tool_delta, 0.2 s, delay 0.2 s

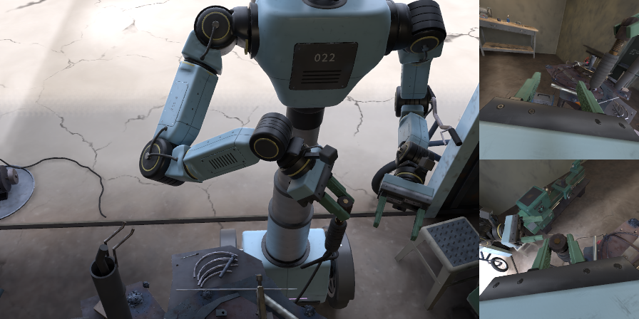R 206 675 503, 71 64 -30, -38 0 -92, 30. L 342 784 529, -42 11 -90, -91 0 42, 70. Camera 989, 0 73 68, 100 0 0

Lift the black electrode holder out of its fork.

R535482598506500495470 L499500500
